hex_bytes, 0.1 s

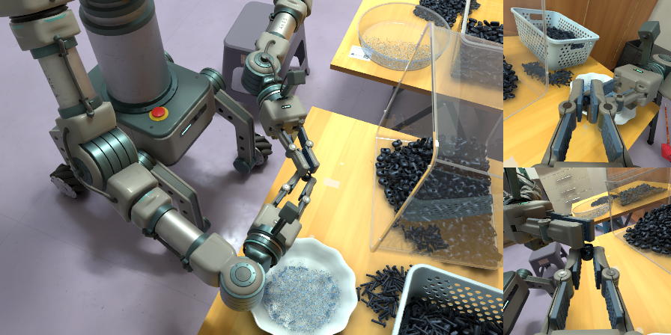R 68 718 486, 48 4 88, 84 26 -47, 14. L 75 687 503, 36 13 -92, -90 -21 -38, 8. Camera 841, -2 81 59, 100 3 0

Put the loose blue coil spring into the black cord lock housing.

800800800800800800FFC800800800800800800CED
